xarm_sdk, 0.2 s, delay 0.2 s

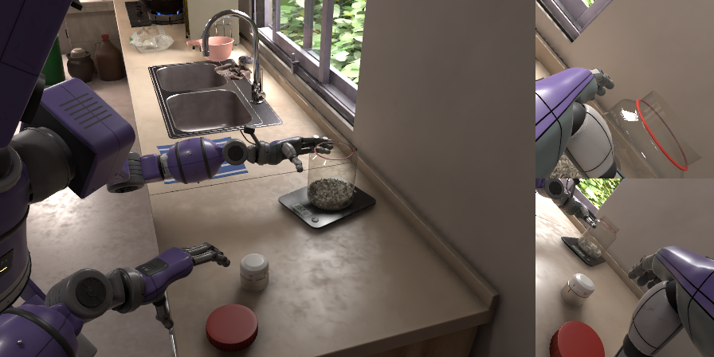R 386 114 146, 22 45 -87, 17 86 48, 96, tips 15 -19 119, 21 113 120, 4 114 122, -13 114 118. L 390 672 132, 99 -10 -11, -10 -99 0, 96, tips 15 35 108, 21 -129 108, 4 -130 109, -13 -130 105. Camera 782 -361 742, -40 75 -52, 89 46 0
right.set_servo_cartesian([386.4, 113.7, 146.2, 150.8, 6.7, 165.1])
right.set_gripper_position(850)
right.move_thumb(15.2, -19.5, 119.1)
right.move_index(21.4, 112.9, 119.9)
right.move_middle(3.7, 113.5, 121.7)
right.move_ring(-12.6, 114.1, 117.7)
left.set_servo_cartesian([390.4, 672.4, 132.1, -179.5, -83.8, -6.4])
left.set_gripper_position(850)
left.move_thumb(15.0, 34.6, 108.4)
left.move_index(21.3, -129.3, 107.8)
left.move_middle(4.1, -129.6, 109.0)
left.move_ring(-12.8, -130.0, 105.4)

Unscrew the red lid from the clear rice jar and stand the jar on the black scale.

right.set_servo_cartesian([386.4, 113.6, 146.3, 150.8, 6.7, 165.1])
right.move_thumb(14.8, -18.9, 118.6)
right.move_index(21.3, 112.7, 120.0)
right.move_middle(3.7, 113.6, 121.7)
right.move_ring(-12.5, 114.1, 117.6)
left.set_servo_cartesian([335.8, 678.4, 166.3, -179.5, -75.3, -6.2])
left.move_thumb(15.1, 36.7, 106.4)
left.move_index(21.2, -130.2, 106.9)
left.move_middle(4.1, -130.6, 108.1)
left.move_ring(-12.7, -130.9, 104.7)
